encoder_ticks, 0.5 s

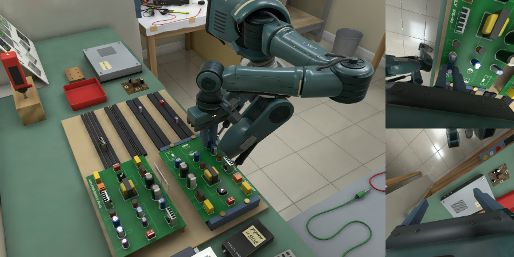R joints 117 55 -98 112 -71 97 -122, 401 -229 208, 0 0 -100, 0 100 0, 110. L joints 84 113 -89 135 -91 86 134, 232 427 67, -1 0 -100, 93 36 -1, 15. Torso joints 334. Base. Camera 372 1035 656, -12 -74 -66, -99 15 0
3374,2670,932,3326,1244,3149,658,110,3007,3328,1037,3583,1010,3026,3571,15,334,0,0,2048

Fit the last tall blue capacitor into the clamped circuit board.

3374,2670,932,3326,1244,3149,658,110,3004,3329,1031,3582,1006,3019,3569,25,334,0,0,2048
